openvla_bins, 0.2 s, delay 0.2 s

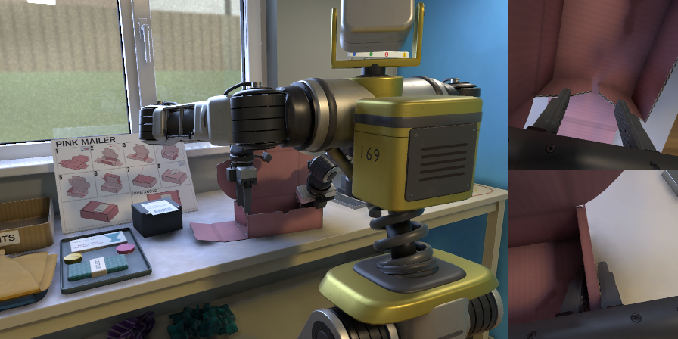R 173 133 1191, -8 65 76, 93 -22 28, 15. L -30 104 1108, 2 97 23, 33 21 -92, 59. Base. Camera 420, -2 -98 -22

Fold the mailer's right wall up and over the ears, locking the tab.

128 128 128 128 128 128 30 128 128 128 128 128 128 138 128 128 128
